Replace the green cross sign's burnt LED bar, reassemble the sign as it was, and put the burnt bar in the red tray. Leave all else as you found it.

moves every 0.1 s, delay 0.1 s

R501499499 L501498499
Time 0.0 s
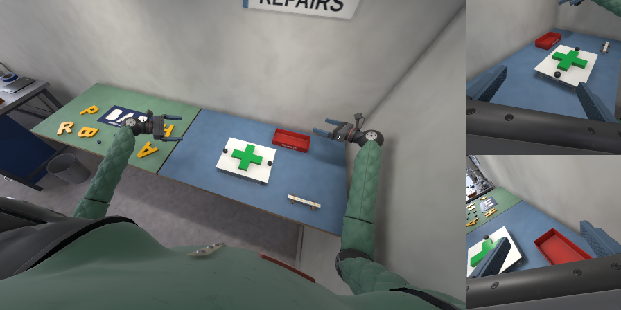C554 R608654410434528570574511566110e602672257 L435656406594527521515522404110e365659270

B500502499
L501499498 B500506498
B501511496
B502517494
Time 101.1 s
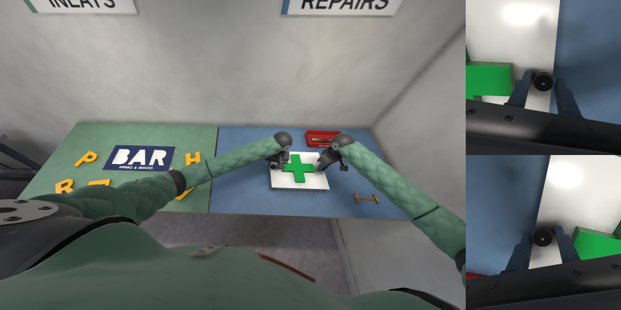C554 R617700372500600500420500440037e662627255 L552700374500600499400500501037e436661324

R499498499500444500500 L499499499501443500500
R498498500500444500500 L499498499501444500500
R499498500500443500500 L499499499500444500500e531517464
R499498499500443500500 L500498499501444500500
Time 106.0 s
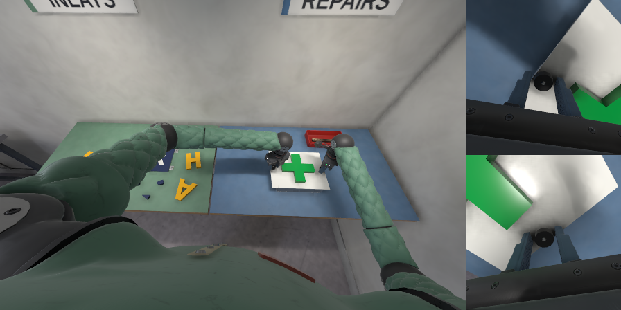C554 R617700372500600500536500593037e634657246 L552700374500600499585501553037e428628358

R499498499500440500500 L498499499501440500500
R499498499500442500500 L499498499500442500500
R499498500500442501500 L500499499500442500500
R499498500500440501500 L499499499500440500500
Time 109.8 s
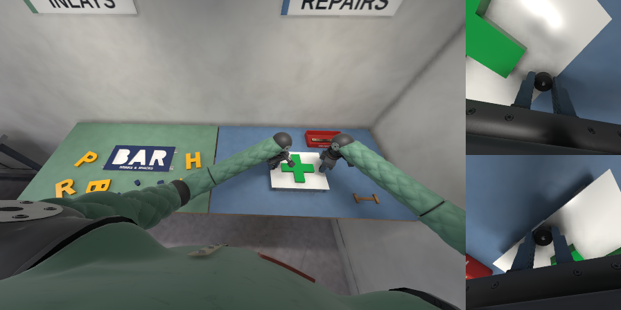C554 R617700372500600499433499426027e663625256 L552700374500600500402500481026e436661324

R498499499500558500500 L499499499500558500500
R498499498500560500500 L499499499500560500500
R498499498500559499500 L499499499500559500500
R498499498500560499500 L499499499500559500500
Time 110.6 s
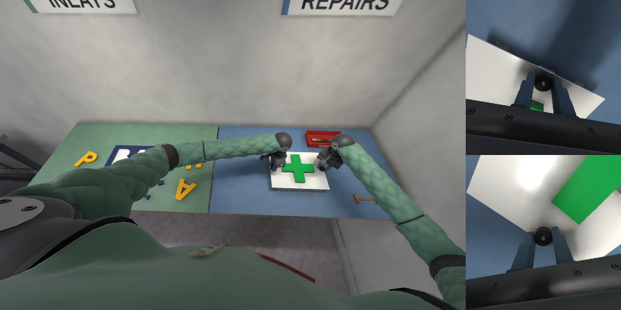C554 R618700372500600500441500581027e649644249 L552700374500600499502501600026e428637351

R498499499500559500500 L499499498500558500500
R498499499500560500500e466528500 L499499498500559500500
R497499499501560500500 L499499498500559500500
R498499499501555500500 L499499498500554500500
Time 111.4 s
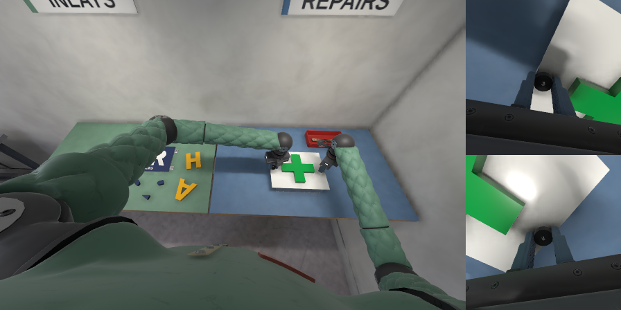C554 R618700371500600500575500567028e623664246 L552700374500600500600500508030e429617365

R498499499500507500500
R499498499500502500500 L499497500501501500500
hold
R499499499500487500500 L499499500500486500500
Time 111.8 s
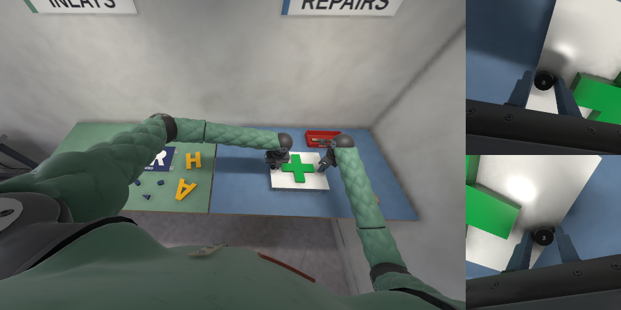C554 R618700372500600500579500562037e622665246 L552700374500600500600500502037e429617366

R499499500500466500500 L499499500500466500500
R499498500501452500500e536476507 L499499499500452500500
R500497499500445500500 L499498499500444500500
R500498498500441500500 L499499499500442500500
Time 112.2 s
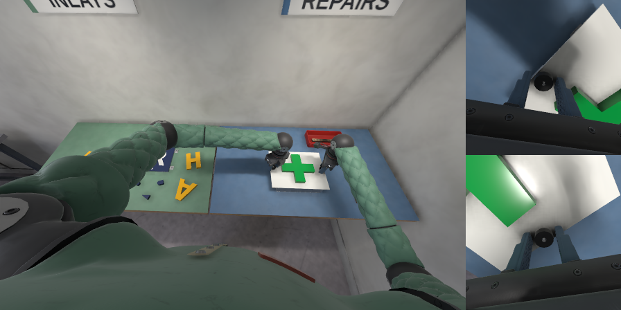C554 R617701371501600500525500597037e636656246 L552700374499600500578501563037e428626360

R499498499500441501500 L499499499501441500500
R498498499500442501500 L499499499501442500500
R499497500500441500500 L499499499500441500500e506526479
R499498500500442500500 L499499500500442500500
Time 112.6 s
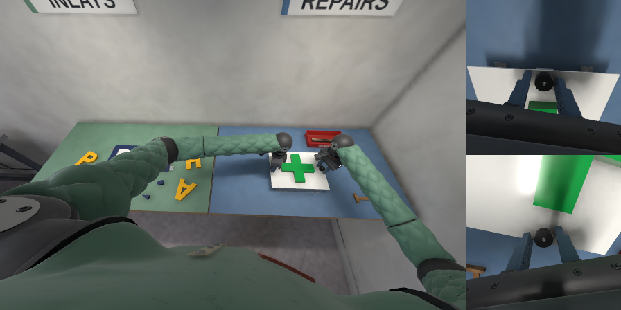C554 R617700372500600500440500580037e649644249 L552700374500600499500501600037e428637351

R500498499500441500500 L499499499501440500500
R499498499500441500500 L499499499501441500500
R499498499499441500500 L499498499500441500500e512526473
R499498499499442500500 L499498499500442500500
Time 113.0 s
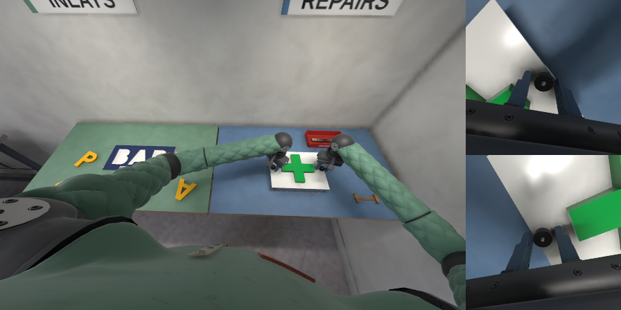C554 R617700372500600500400500503037e658633252 L552700374500600499422501562037e430650339

R499498500500443501500 L499499499501443500500
R499498500500443501500 L499499499501444500500
R499498499500444500500 L499499499501445500500e519522470
R499497499500444500500 L499499499501444500500
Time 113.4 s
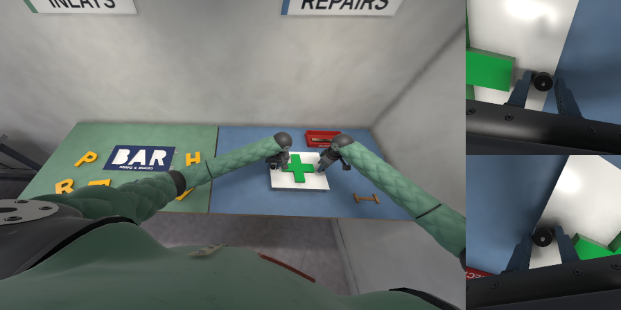C554 R617700372500600500433500426037e664625256 L552700374500600500402500481037e436661325

R498498499500444500500 L499499500501444500500
R499498500500445500500 L499499499500445500500e527518467
R499498499500445500500 L500498499500445500500
R499498500500444500500 L500498499501444500500
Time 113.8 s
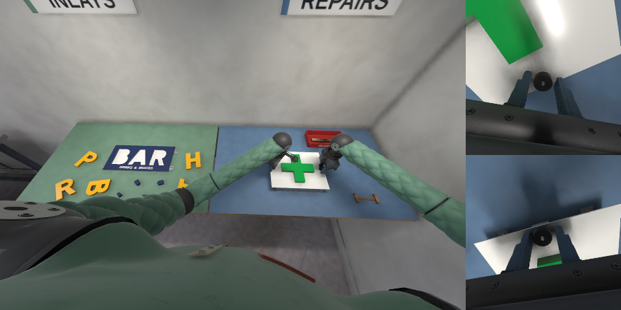C554 R617700372500600500512500401037e667618259 L552700375500600499450500413037e446670308

R499498499500444500500 L499499499501445500500e535512464
R499498499500444500500 L499499499501444500500
R499498499500447500500 L500498499501447501500e537505469
R498498500500454500480 L500498499501455501480
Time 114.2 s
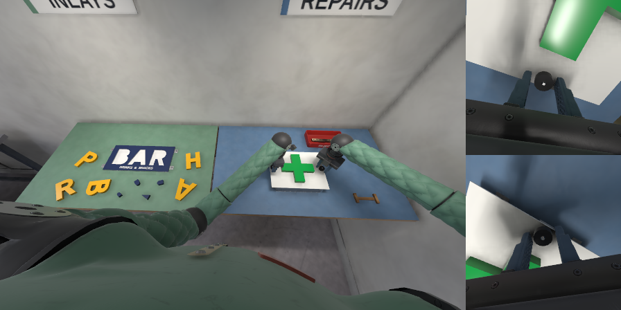C554 R617700372500600500582500442037e670612262 L551701374500600500531500405037e460675291

R498498500500474500500 L499498500501474500500
R499498500500491500500
R498499499
hold
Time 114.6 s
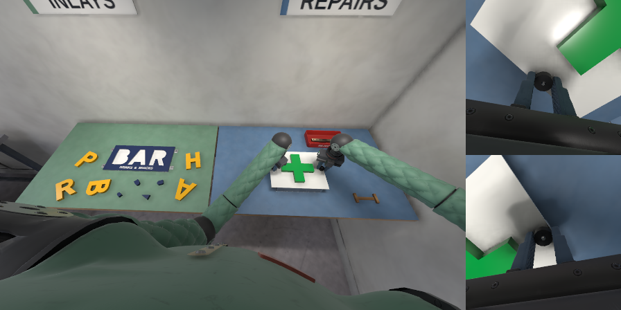C554 R617700372501600500593499463027e670610263 L551701375500600500552500415027e465676286

hold
R498499499500518500500 L500498499500517500500e498497511
R498499499500536500500 L500498499500536500500
R498499499500547500500 L500498499500547500500
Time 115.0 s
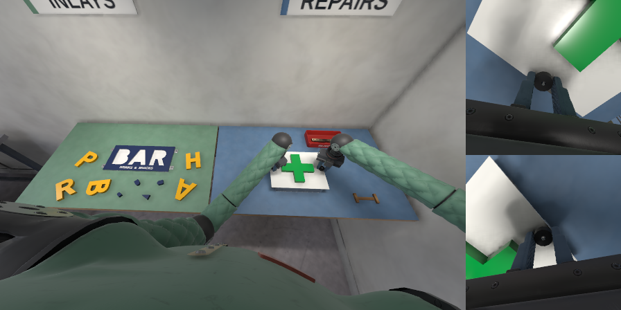C554 R617700372501600500581499441027e670612262 L551701375500600500528500404027e461676290

R498499499500554500500e493513498 L499498499500553500500e470490542
R498499499500557500500 L500498499500556500500
R498499499500556500500 L500498499500555500500e473484544
R498499499500557500500 L500498499500556500500
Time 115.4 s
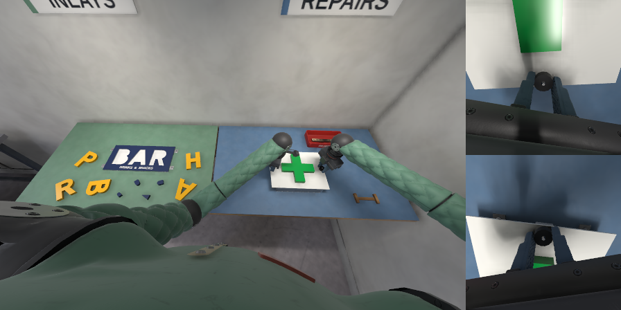C554 R617700372500600499511499401027e668617259 L552700374500600500449500414027e448671306

R498499499501557500500 L499498499500556500500
R498499499500556500500 L499498499500555500500e480477541
R498499499500557500500 L499498499500556500500
R498499499500557500500 L499498499500556500500
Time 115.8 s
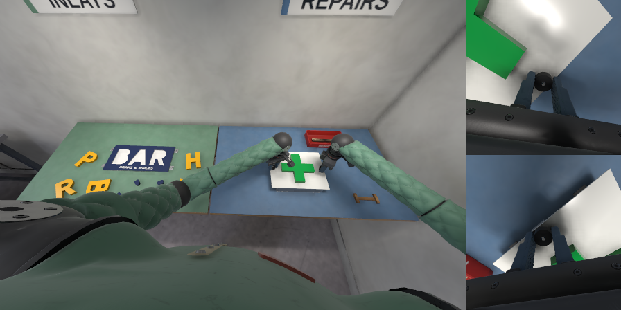C554 R617700372500600499434500425027e664624256 L552701374500600500402500481027e437662323

R498499499500559500500 L499498499500558500500
R498499499500560500500 L499498499500559500500e490471538
R498499499500560500500 L499498499500559500500
R498499499500559500500 L499498499500558500500
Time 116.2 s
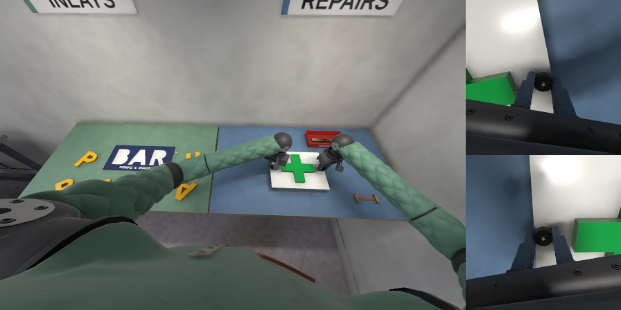C554 R617700372500600499400500504027e658633252 L552701374500600500423500564026e430650338

R498499499500560500500 L499499498500559500500
R498499499500560500500e477524498 L499499498500558500500
R498499499500560500500 L499499498500558500500
R498499499500559500500 L499499498500558500500
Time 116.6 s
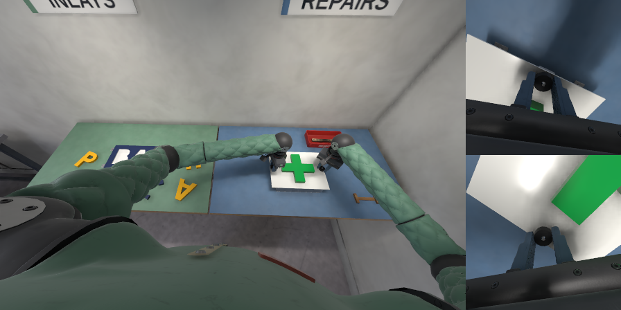C554 R617701372500600500440500580027e650643249 L552701374500600500501500600026e428639350

R498499499500559500500 L499499498500559500500e504471526
R498499499500560500500 L499499498500560500500
R498499499500559500500 L499499498500558500500
R498499499500560500500e460528503 L499499498500559500500
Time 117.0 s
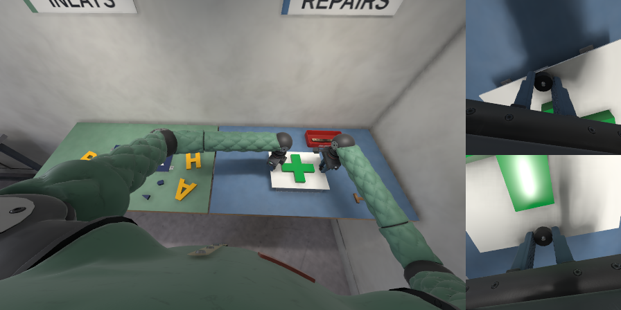C554 R618700372500600500524500597027e636656246 L552701374500600500578500562027e428626360

R498499499500560500500 L499499499500559500500
R498499499500556500500 L499498499500555500500e507484511
R498500499500550500500 L499498500500549500500
R498500498500539500500e467515508 L499498500500538500500
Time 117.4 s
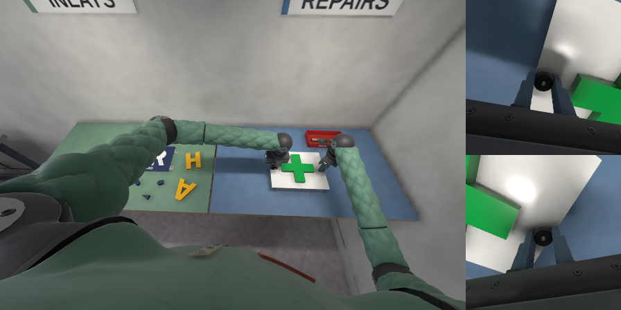C554 R617700372500600500587500549027e619666247 L552701374500600500599500486027e429617366

R498500498500528500500 L499498500500527500500
R498500498500518500500 L499498499500517500500
hold
hold
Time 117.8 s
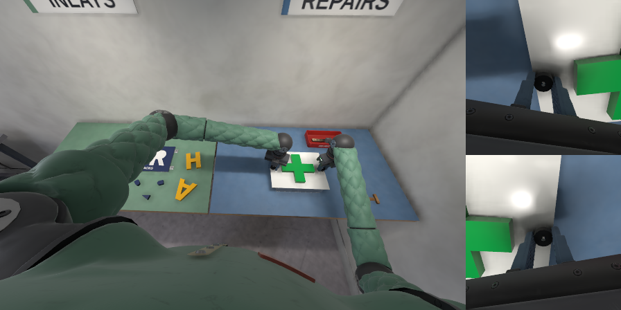C554 R618700372500600501597499524026e612670247 L552701374500600500592500460026e430614367

hold
hold
R498499498499501500520 L499498499500500500520
hold
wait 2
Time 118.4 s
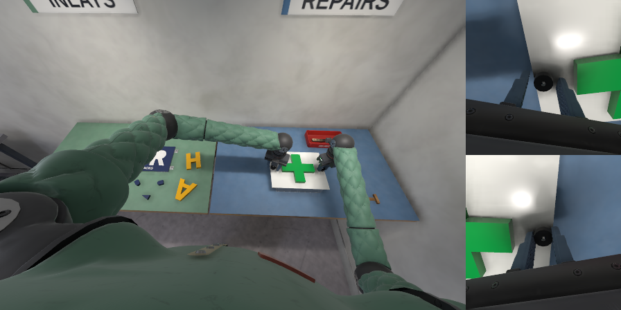C554 R618700371500600500597500523039e612670247 L552701374500600500591500460046e430614367

R499499499
hold
R499496500 L499496500
R499487499 L499486499
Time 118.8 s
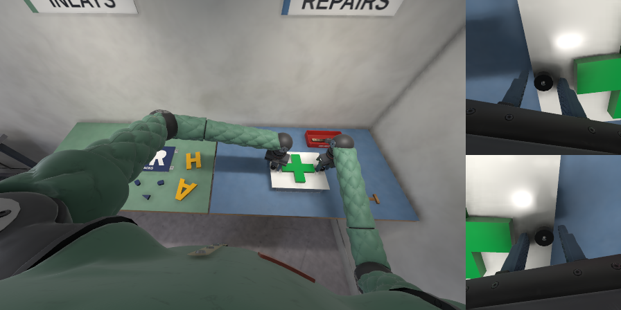C554 R618701372500600500597500523046e612670247 L552701374499600500592500460046e430614368

R500477498502499499500e507496506 L498476498500497498500
R503472495506493496500e515494495 L495472494501485492500
R506472491510487493500e521493483 L491473491500473487500
R508476488513483490500e525491473 L489478488498466483500
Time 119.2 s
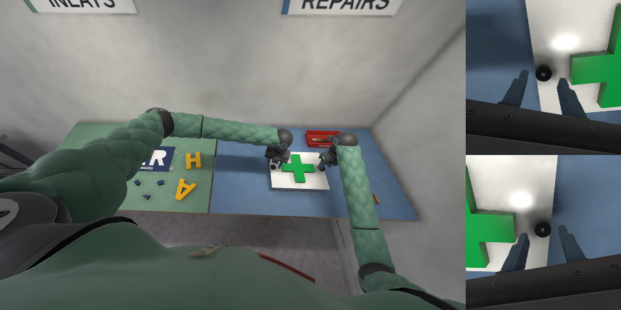C555 R618691370504600506595494529046e618668242 L551691372507600501596493474046e420614366

R509481486514481487500e528489465 L488483486495463480500
R510484485515481484500e530486462 L488486485492461478500
R511486485515480483500 L488487486489460477500
R511486485514480481500 L488488486486461477500
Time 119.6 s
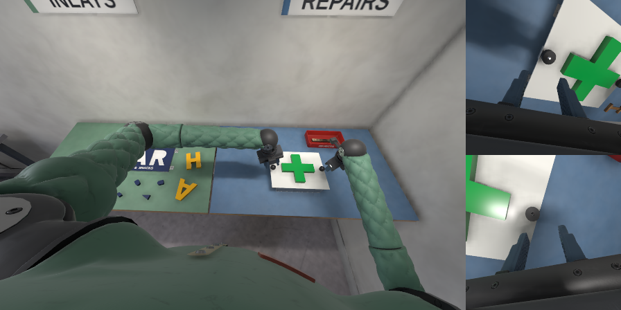C554 R623684365520593530580467550046e632662224 L547684367535594504589465530046e399626353

R511486486512481480500 L487488486483463477500
R509487487510484481500e526478469 L488488487482467478500
R508488488509486482500 L489489489482471479500e470528453
R506491491507490486500 L491492491485479484500e479522462
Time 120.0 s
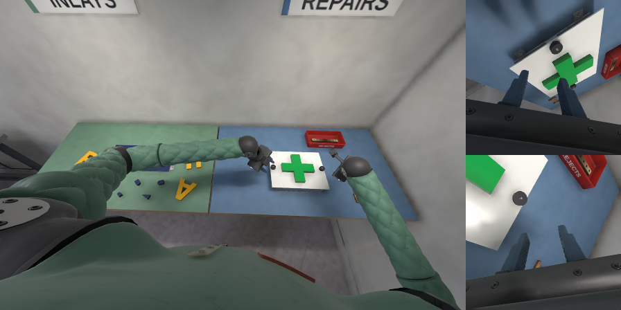C554 R628678359533578553550438560046e643652208 L542678362561579508545457578046e383639333

R504494494505494491500 L494495494489487489500
R502497497502497495500 L496497497494493494500
L498499499499498498500
R499499499500500500500
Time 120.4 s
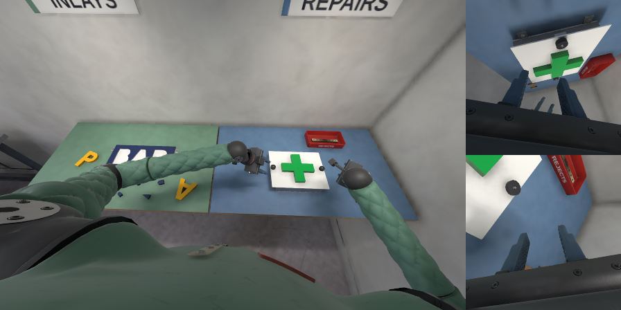C554 R630676358538571560537429560046e646649205 L540677361570571509525464590046e379643327

hold
L499498499
hold
hold
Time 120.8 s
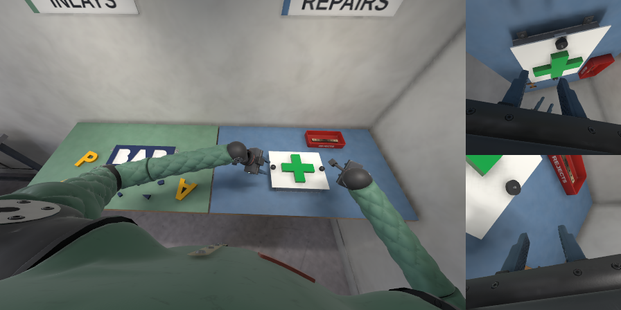C554 R630677357537571560537429560046e646649204 L540677361570571509525463590046e379643326

hold
R499498500
hold
hold
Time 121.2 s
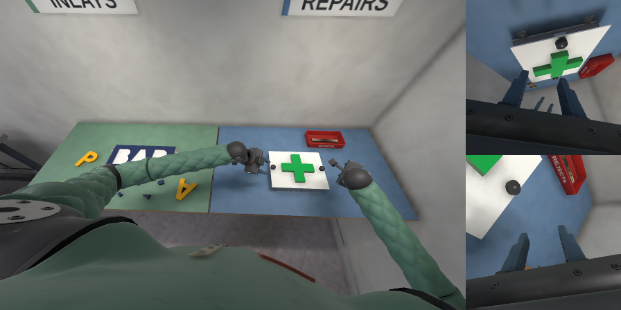C554 R630676358537571560537429560046e646649204 L540677361570571509525463589046e379643326

hold
hold
hold
hold
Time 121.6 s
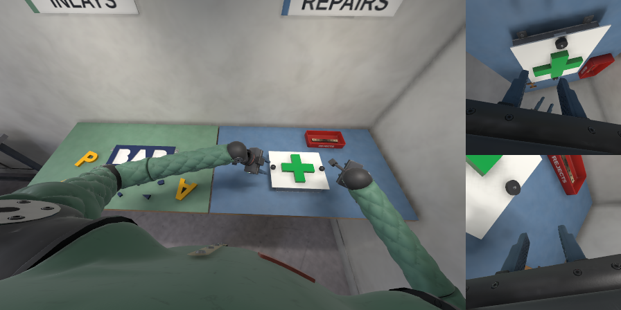C554 R630676358537571560537429560046e646649204 L540677361570571509525463589046e379643326

hold
hold
hold
hold
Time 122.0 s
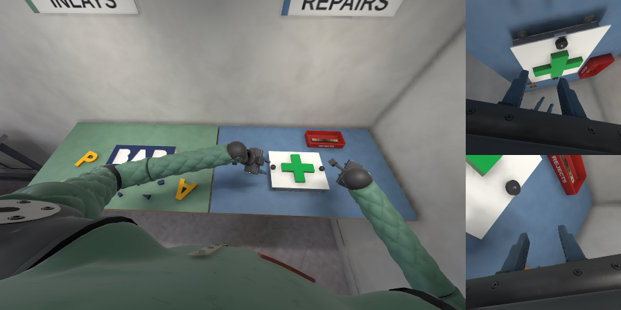C554 R630676358537571560537429560046e646649204 L540677361570571509525463589046e379643326

done
